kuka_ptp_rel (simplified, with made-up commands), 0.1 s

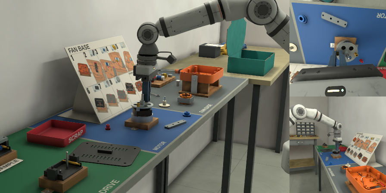R joints -39 42 67 0 70 14, 571 418 89, 0 0 -100, -42 91 0, 9. Torso joints 362. Camera -414 1533 498, 64 -72 -26, -74 -67 2

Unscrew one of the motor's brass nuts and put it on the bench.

PTP_REL {A1 0.01, A2 0.00, A3 -0.01, A4 0.04, A5 0.01, A6 -10.95}
GRIP(0.5)
